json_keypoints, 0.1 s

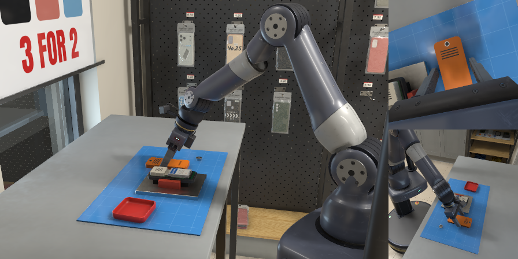R 603 117 23, 36 25 -90, 56 -83 0, 68. Camera -278 862 518, 68 -66 -32, -70 -72 0
{"arm": {"points": [559.0, 87.5, 130.6, 578.0, 153.9, 23.0, 627.4, 81.0, 22.7]}}

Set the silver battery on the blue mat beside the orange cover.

{"arm": {"points": [552.4, 90.4, 148.8, 571.5, 156.9, 41.3, 620.8, 84.1, 41.1]}}
